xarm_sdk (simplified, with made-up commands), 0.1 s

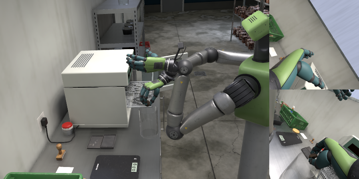R 468 359 1113, 12 41 -90, 29 86 43, 15, tips 17 29 124, 22 57 125, 4 60 126, -12 52 121, -28 55 109. L 463 408 1398, 98 -11 17, -11 -99 -2, 96, tips 15 12 123, 21 -106 124, 4 -106 125, -13 -107 122, -28 -104 102. Camera -343 1248 1776, 64 -63 -43, -72 -69 -6
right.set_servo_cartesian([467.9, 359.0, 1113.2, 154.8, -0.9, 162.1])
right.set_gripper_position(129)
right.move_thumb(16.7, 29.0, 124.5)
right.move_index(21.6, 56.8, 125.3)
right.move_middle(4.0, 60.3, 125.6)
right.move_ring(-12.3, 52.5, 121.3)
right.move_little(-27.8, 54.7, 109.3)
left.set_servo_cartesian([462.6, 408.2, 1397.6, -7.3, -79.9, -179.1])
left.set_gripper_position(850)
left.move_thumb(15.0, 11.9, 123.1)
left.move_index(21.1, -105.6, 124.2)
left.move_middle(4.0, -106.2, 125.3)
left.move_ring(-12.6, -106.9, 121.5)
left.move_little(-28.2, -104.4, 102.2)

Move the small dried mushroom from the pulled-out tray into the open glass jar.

right.set_servo_cartesian([462.2, 363.5, 1112.2, 154.9, -0.1, 164.1])
right.set_gripper_position(5)
right.move_thumb(17.1, 37.3, 122.4)
right.move_index(20.8, 51.3, 123.6)
right.move_middle(3.9, 55.1, 123.6)
right.move_ring(-12.3, 52.3, 121.2)
right.move_little(-27.6, 55.1, 109.2)
left.set_servo_cartesian([462.5, 408.2, 1397.6, -7.3, -79.9, -179.1])
